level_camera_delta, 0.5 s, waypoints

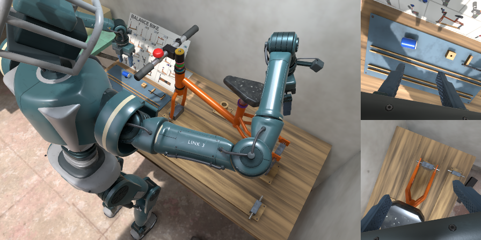R 323 619 522, 31 95 -2, -4 -1 -100, 110. L -288 947 1041, -2 100 -3, 86 1 -51, 57. Base. Camera 1106, 0 82 57, 100 0 0

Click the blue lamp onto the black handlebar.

R500500500 L476598538498499502500 B500500500
